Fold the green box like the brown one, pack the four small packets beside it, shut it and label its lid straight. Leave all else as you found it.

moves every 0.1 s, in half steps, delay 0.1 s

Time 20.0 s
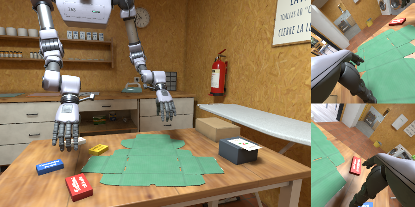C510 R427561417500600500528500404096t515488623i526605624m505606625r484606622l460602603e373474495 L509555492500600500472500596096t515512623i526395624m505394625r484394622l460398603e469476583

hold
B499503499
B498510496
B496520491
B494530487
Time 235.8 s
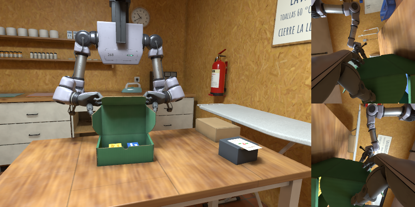C510 R443545463569540440572473564086t515496624i525597626m505597625r489540566l473538559e374536553 L486544472461541417592527470086t515505624i525404625m505403625r489460566l473463559e510536581

R516498499501490496500 L485498494499510504500
R517498500t500503501 L483498493t499496501
R517500500501498498500 L483500493502502501500
R516502492509500501500t500505501 L488502486506500502500t499494501
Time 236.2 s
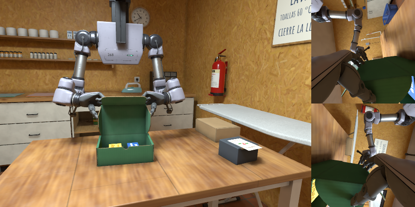C510 R447544463574538445566471569088t515494624i525597626m505597625r489540566l473538559e377536549 L483544471454538420588529464088t515507624i525404625m505403625r489460566l473463559e510536577

R516504482514502505500 L494504478513498502500
R514506471518504506500t501505501 L501506468520496502500t501494501
R512510467521506508500 L503510465524496500500t501493501
R510514465525504510500t501505500 L504512464524496500500
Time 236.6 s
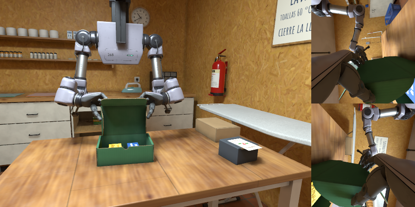C510 R450545460572545447568466565087t514495624i525597626m505597625r489540566l473538559e382536545 L481545467455545423588534468087t514505624i525404625m505403625r489460566l473463559e507536572

R510516465526504509500t501505500 L503516465526494502500
R509516467524504508500 L503518465526496502500
R509520470525504510500r500500501 L503520468526496502500t501496500
R509522470525504510500t501503501 L504522471526496502500
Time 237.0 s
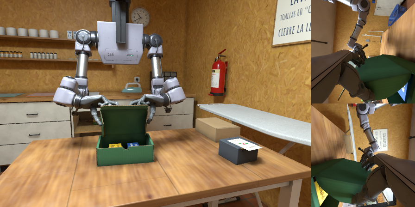C510 R451549453567558454573460556084t515497624i525597626m505597625r489540566l473538559e387534537 L482548459457558431589540478084t514502624i525404625m505403625r489460566l473463559e505533562

R510524473524504508500 L503524472526496502500t502497500
R508526476524502508500t501503501 L502526474527498500500t502497501
R506528477526502509500 L502526477526498502500
R506530477526502509500 L504530478526498502500t502497501
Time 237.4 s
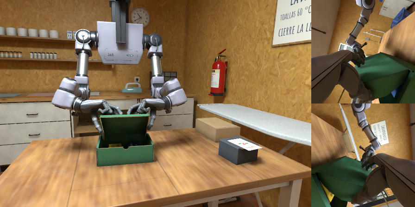C510 R453554448562570464576456547085t515497624i525597626m505597625r489540566l473538559e392531529 L483554454458570442589544488084t515502624i525404625m505403625r489460566l473463559e505530553

R506528482523502509500t501502500m500499500 L503528482526498502500
R503518490514502505500 L500518490516498502500
Rm500498500 Lt501498500
hold
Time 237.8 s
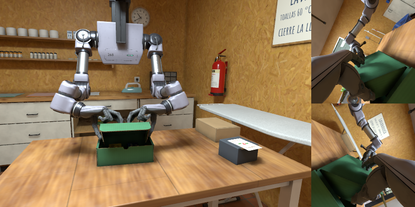C510 R454559444558578475579453539085t515497624i525597626m505598625r489540566l473538559e394527523 L484559450457578454588546496084t516502625i525404625m505403625r489460566l473463559e506526546

hold
Lt501498501
hold
R486486495503504507500m500497500
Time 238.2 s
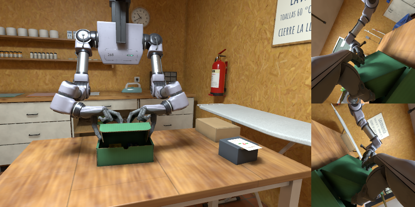C510 R454559444558578475580453539085t515497624i525597626m505598625r489540566l473538559e394527523 L484559450457578454589546496085t515503624i525404625m505403625r489460566l473463559e505526546

R461456486505512516500t501502501
R454432464510522524500
R470428436517528527500t500500501m500501500 L498502499
R505452417518532530500t499499500
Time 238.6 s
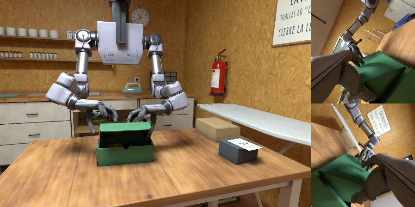C510 R447552441547584474587461530082t516499625i525597626m505595625r489540566l473538559e393527522 L484559451457578454588546496085t515503625i525404625m505402625r489460566l473463559e505526546

R539490419511530533500t499498499
R546520447504522528500m500501500 L506496505501500498500m500502501
R528532478503512517500 L518486516501498496500m500503501
R508532499503504507500 L520486541499494494500
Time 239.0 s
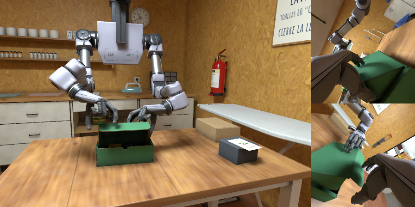C510 R451548425523594475597479507084t515497624i525597626m505596625r489540566l473538559e406517511 L484559451458578454589546496086t515503625i525404625m505401625r489460566l473463559e506527546

R499522504503500502500 L513494578497494498500t500499500
R499514504i500499500 L504506607494494501500t499501499m500500499
R502508504502500501500 L494518614495494504500t499502499m500499499
R499508504502500501500i500498500 L482538593498492506500
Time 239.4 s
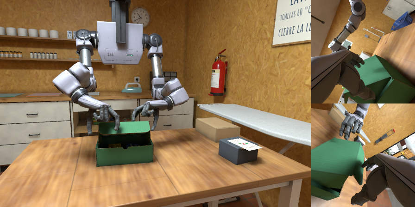C510 R452552425519595477598481505086t515497624i525598625m505597625r489540566l473538559e408516510 L488557465462578450590544499082t516501625i525404625m505404626r489460566l473463559e507534563

R498508503503500502500 L471560563501490506500m500499500
R498508503 L463576530505490504500
R500508503503500502500 L458588504508490499500
R499510504504500501500 L466574485508490499500
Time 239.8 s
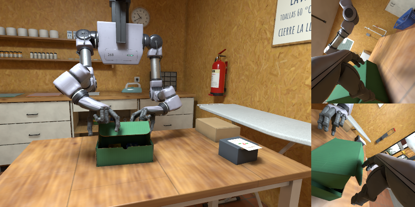C510 R452554425519596479598482505086t515497624i525597625m505597625r489540566l473538559e408516510 L482569480463577448588546506085t515503624i525404625m505403625r489460566l473463559e501537580

R499510504504498501500i500498501 L483544475506494499500
R499512509506498502500 L498516479
R499512512508500503500i500497501 L502504487
R498514513508500503500 L501502496
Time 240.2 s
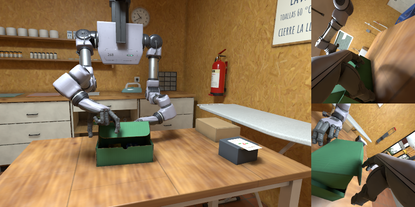C510 R452556426518597482598482504085t515497624i525597625m505597625r489540566l473538559e408516510 L478580476466579450588546512085t515503624i525404625m505403625r489460566l473463559e496537576

R497516515509500501500 L500500500
R497514515509500501500
R497512515508498503500
R497514515505498504500
